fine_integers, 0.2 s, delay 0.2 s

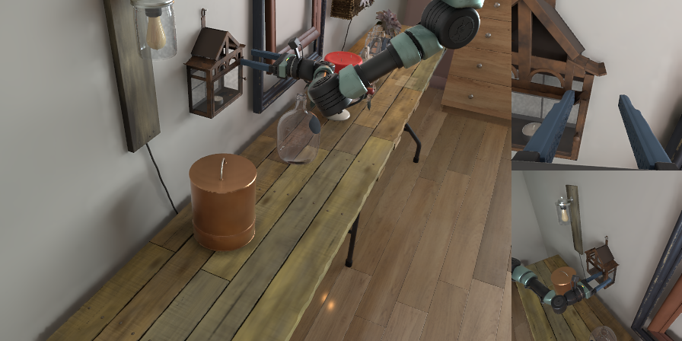R 461 -419 407, 84 -55 0, -54 -83 11, 58. Camera 599 1056 1004, -9 -82 -57, -100 10 2
46127,-41929,40654,18870,-4534,18216,5761

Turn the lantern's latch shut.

45602,-42844,40508,18713,-3511,17606,5759
